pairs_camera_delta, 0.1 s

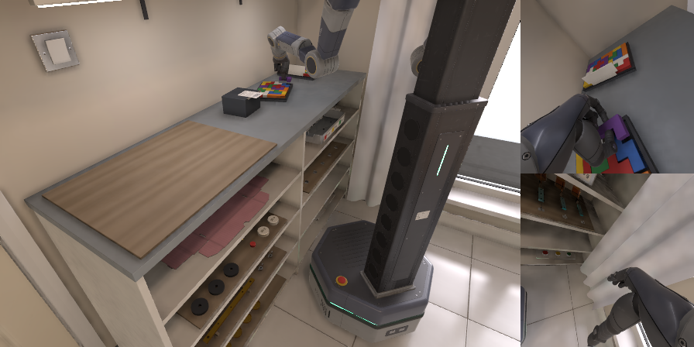R 762 -96 1344, 4 83 55, -23 -53 81, 96, tips 15 -12 123, 21 106 124, 4 106 125, -13 107 122, -28 104 102. L 117 -454 1411, 3 83 56, -21 56 -80, 7, tips 18 -31 107, 19 -61 108, 7 -45 63, -10 -42 56, -22 -42 51. Base. Camera 1327, -4 -83 -56

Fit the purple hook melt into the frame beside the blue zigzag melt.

R: position x=+0 y=+0 z=+0 rotation rx=+0.1 ry=+0.0 rz=+0.0 thumb thumb_x=+0 thumb_y=+0 thumb_z=+0 | L: position x=+0 y=+5 z=+2 rotation rx=+0.0 ry=+0.3 rz=+0.2 grip=-7 thumb thumb_x=+0 thumb_y=-6 thumb_z=-3 index index_x=+1 index_y=+9 index_z=-5 middle middle_x=+0 middle_y=+0 middle_z=+0 ring ring_x=+0 ring_y=+0 ring_z=+0 little little_x=+0 little_y=+0 little_z=+0 | base forward=+0 left=+0 turn_left=+0.0
